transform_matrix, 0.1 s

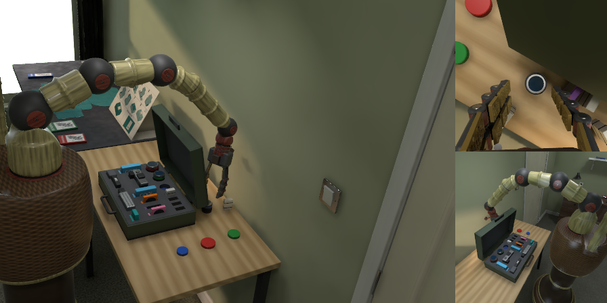R 719 -36 104, -23 -11 -97, -43 90 0, 63. Base. Camera -272 -1371 1209, 54 69 -48, 82 -57 10
matrix: -0.873 -0.431 -0.228 0.719 -0.418 0.902 -0.105 -0.036 0.251 0.003 -0.968 0.104; gripper: 0.063
base: 0.000 0.000 0.000

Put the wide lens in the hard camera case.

matrix: -0.876 -0.407 -0.258 0.716 -0.392 0.914 -0.109 -0.028 0.280 0.006 -0.960 0.090
